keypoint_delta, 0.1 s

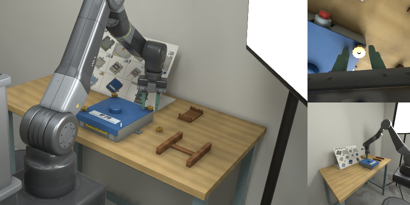R 45 646 1407, -1 100 -1, 100 1 -7, 40. Base. Camera 716, 4 41 91, 100 -9 0

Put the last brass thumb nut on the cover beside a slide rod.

R501484497501500495501499508 B500500500
